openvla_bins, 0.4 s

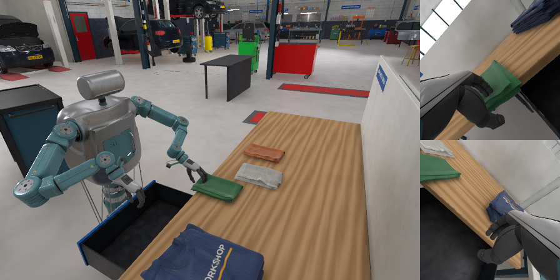R -320 267 1017, 3 89 45, 88 19 -43, 36, tips 15 21 125, 21 72 125, 4 73 125. L -64 233 1333, 31 90 29, -83 11 55, 56, tips 15 -11 124, 21 -82 125, 4 -82 125. Base. Camera 1623, -3 -89 -45

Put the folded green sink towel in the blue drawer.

128 128 128 128 128 128 96 128 128 128 128 128 128 128 128 128 129 134 130 105 150 89 144 128 128 128 128 127 129 128 128 128 128 128 128
